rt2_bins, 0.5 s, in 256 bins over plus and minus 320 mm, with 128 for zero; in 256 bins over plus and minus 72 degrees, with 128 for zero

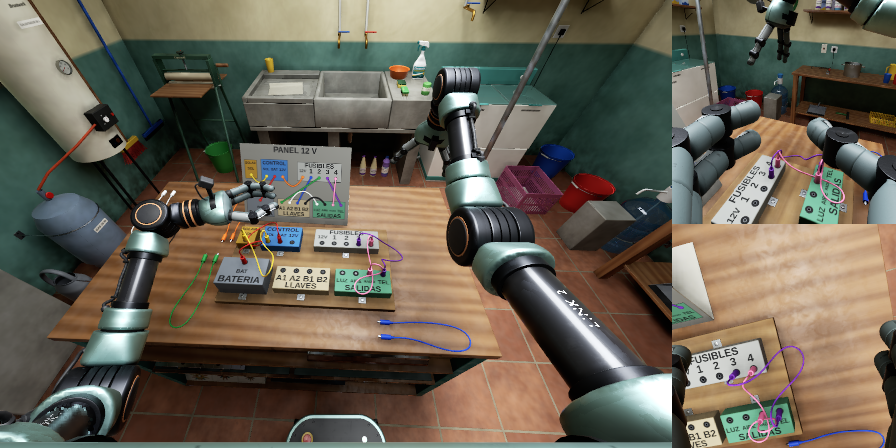R 735 -244 333, 25 0 -97, -24 -97 -6, 126, tips 0 -75 146, 12 74 147, -12 73 147. L 560 154 357, 31 -95 -4, -95 -31 0, 32, tips 0 25 145, 12 -24 146, -12 -24 147. Base. Head 0 48. Camera 135 -1 746, 67 0 -74, 0 -100 0

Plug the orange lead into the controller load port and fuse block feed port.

0 128 128 128 128 128 128 1 128 128 128 128 128 128 128 128 128 128 128 128 128 128 128 189 128 128 128 128 128 128 128 128 128 135 181 134 128 128
